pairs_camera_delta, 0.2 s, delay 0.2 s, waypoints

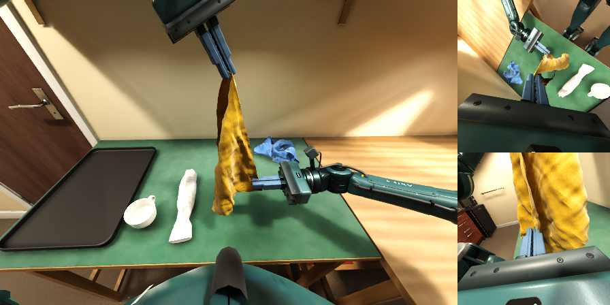R 74 83 422, -100 7 5, 0 -64 77, 2. L -4 -148 281, 46 68 58, -82 57 -1, 2. Base. Head 0 40. Camera 1310, 0 -77 -64

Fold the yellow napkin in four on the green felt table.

R: position x=+0 y=+0 z=+1 rotation rx=-0.1 ry=+0.0 rz=+0.0 grip=-2 | L: position x=+0 y=+0 z=+0 grip=-2 | base forward=+0 left=+0 turn_left=+0.0 | head pan=+0.0 tilt=+0.4
